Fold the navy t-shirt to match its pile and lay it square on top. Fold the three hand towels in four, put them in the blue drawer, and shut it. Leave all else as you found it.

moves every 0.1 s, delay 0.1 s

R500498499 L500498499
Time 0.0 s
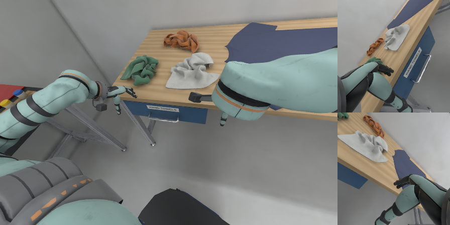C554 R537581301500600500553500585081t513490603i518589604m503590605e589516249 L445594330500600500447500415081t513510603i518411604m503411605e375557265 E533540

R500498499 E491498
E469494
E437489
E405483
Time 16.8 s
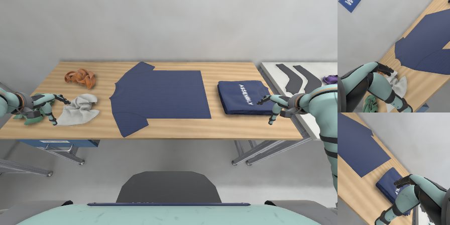C555 R605605321500600500500500600081t513490603i518589604m503590605e624598237 L399600317500600500500500400081t513510603i518411604m503411605e369547227 E500553

R500511500e530468488 L500511500e500514501
R501519500e531464489 L501518500e500524501
R501522499e525467492 L501521500e500527500
R500520499e518471495 L500521500e500528499
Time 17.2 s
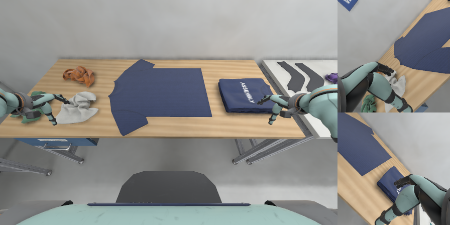C556 R605606320500600499500501600081t513490603i518589604m503590605e633582232 L399601316500600500500500400081t513510603i518411604m503411605e369547225 E500553

R500514499e513472499 L499516499e500526499
R500506499e508470500 L499507499e501516498
Re504475501 L500500498
R500497499
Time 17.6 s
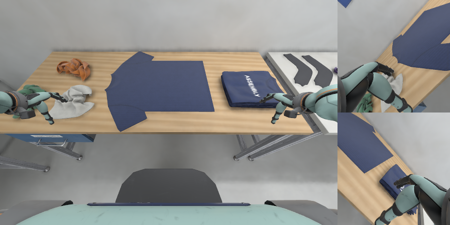C558 R605604316500600499500501600081t513490603i518589604m503590605e640560227 L399599312500600500500500400081t513510603i518411604m503411605e369549221 E500553

hold
hold
R500499500m500499500 L501499500
R495500505500499500500t500506501i500494501m500494500 L506501502500501500500t500494501i500506501m500506500
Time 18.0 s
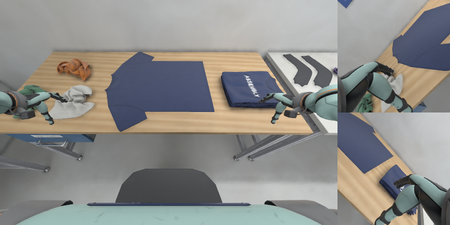C557 R605604316500600500500500600081t513490603i518589604m503590605e640558228 L399599313500600500500500400081t513510603i518411604m503411605e369549222 E500553

R489501511500498500500t500511501i500489501m500488500 L512503504t500489501i500511501m500512500
R482502519500497500500t500511501i500488501m500488500 L520505507500502500500t500489501i500512501m500512500
R477504524500497500500t500512500i500488500m500488500 L526508509500503500500t500488500i500511500m500512500
R475507526500496500500t500512500i500489500m500488500 L528511509500504500500t500489500i500511500m500512500e502481529
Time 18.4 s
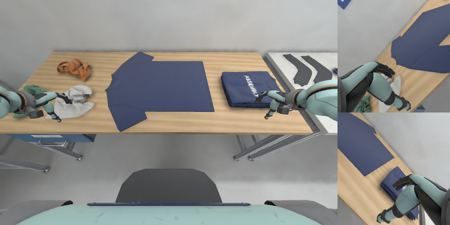C557 R600605322500600499497501600068t513499605i518579605m503579605e640558235 L404601315500600500498500400068t513501605i518421606m504421605e369545227 E500553

R475509526501495501500t500511500i500490500m500489500 L526512509500504499500t500489500i500510500m500511500e500505524
R475510525501495501500t500508500i500496500m500497500 L526513508500503499500t500492500i500504500m500503500
R475512524501495500500t500501500m500499500 L527516507501504499500t500499500m500501500
R475514523501495500500t500502500i500497500m500498500 L526518507501504500500t500499500i500502500m500501500
